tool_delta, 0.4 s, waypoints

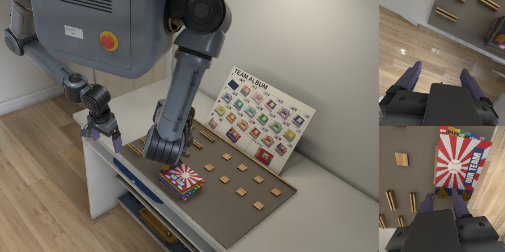R 40 965 1080, 0 100 1, -50 1 -87, 46. L -218 888 1048, 9 99 14, 83 0 -56, 94. Base. Camera 1053, 5 60 80, 100 -8 0

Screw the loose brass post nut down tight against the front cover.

R511518465499500471540 L500500500 B500500500
